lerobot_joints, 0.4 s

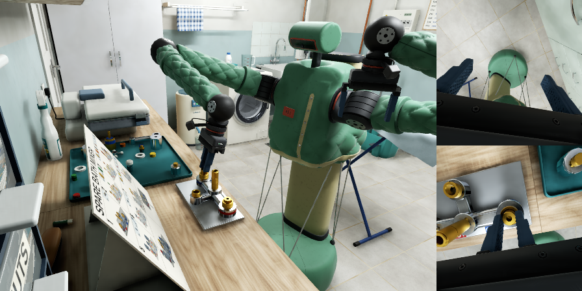R joints 113 28 -109 116 -90 78 -77, 692 -4 937, 25 -9 -96, -30 -95 1, 21. L joints 131 78 -90 136 -54 110 -85, 416 362 1157, -1 0 -100, 50 -86 0, 110. Torso joints 529. Base. Camera 1226 622 1384, -63 -66 -41, -73 68 2
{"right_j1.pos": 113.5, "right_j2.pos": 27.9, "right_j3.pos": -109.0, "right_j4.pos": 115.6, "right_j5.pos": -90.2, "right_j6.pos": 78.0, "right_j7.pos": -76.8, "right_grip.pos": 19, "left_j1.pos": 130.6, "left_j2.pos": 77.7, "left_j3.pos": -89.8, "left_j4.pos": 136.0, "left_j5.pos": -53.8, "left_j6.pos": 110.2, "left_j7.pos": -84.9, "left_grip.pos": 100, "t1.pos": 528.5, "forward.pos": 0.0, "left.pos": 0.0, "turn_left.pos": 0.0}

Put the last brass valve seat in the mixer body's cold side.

{"right_j1.pos": 113.3, "right_j2.pos": 27.8, "right_j3.pos": -109.1, "right_j4.pos": 115.5, "right_j5.pos": -90.4, "right_j6.pos": 77.8, "right_j7.pos": -76.7, "right_grip.pos": 0, "left_j1.pos": 130.6, "left_j2.pos": 77.7, "left_j3.pos": -89.8, "left_j4.pos": 136.0, "left_j5.pos": -53.8, "left_j6.pos": 110.2, "left_j7.pos": -84.9, "left_grip.pos": 100, "t1.pos": 528.6, "forward.pos": 0.0, "left.pos": 0.0, "turn_left.pos": 0.0}
